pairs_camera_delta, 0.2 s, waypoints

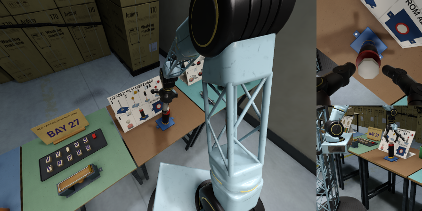R 56 12 889, 1 62 79, 23 -76 60, 51, tips 0 -39 176, 30 121 160, 0 36 178, -30 124 157. Camera 1710, 0 -62 -79

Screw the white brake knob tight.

position x=+0 y=+0 z=-1 rotation rx=+0.1 ry=-29.2 rz=-36.6 grip=+1 thumb thumb_x=+0 thumb_y=+0 thumb_z=+0 index index_x=+0 index_y=+4 index_z=-4 middle middle_x=+0 middle_y=+0 middle_z=+0 ring ring_x=+0 ring_y=+0 ring_z=+0
